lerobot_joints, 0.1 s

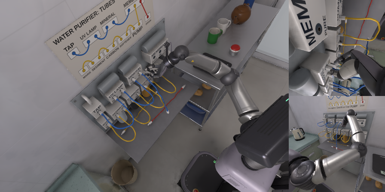R joints 97 43 118 79 100 70 -4, 630 -80 1142, 70 71 2, -7 9 -99, 9, tips 11 25 103, 13 58 106, 6 37 53, -8 36 48. Torso joints 667. Base. Camera 211 270 1786, 43 -31 -85, -75 -65 -15
{"j1.pos": 97.0, "j2.pos": 42.7, "j3.pos": 117.8, "j4.pos": 78.7, "j5.pos": 100.4, "j6.pos": 69.8, "j7.pos": -4.1, "grip.pos": 12, "thumb_x.pos": 10.5, "thumb_y.pos": 25.4, "thumb_z.pos": 103.2, "index_x.pos": 13.2, "index_y.pos": 58.1, "index_z.pos": 105.7, "middle_x.pos": 5.6, "middle_y.pos": 36.7, "middle_z.pos": 53.3, "ring_x.pos": -8.4, "ring_y.pos": 35.9, "ring_z.pos": 48.1, "t1.pos": 667.3, "forward.pos": 0.0, "left.pos": 0.0, "turn_left.pos": 0.0}

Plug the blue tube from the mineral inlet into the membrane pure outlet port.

{"j1.pos": 94.8, "j2.pos": 54.7, "j3.pos": 119.8, "j4.pos": 91.8, "j5.pos": 104.4, "j6.pos": 70.9, "j7.pos": 1.1, "grip.pos": 19, "thumb_x.pos": 12.1, "thumb_y.pos": 20.1, "thumb_z.pos": 104.4, "index_x.pos": 12.6, "index_y.pos": 59.7, "index_z.pos": 104.8, "middle_x.pos": 5.6, "middle_y.pos": 36.4, "middle_z.pos": 58.3, "ring_x.pos": -8.4, "ring_y.pos": 34.9, "ring_z.pos": 52.7, "t1.pos": 667.2, "forward.pos": 0.1, "left.pos": -0.1, "turn_left.pos": 0.0}
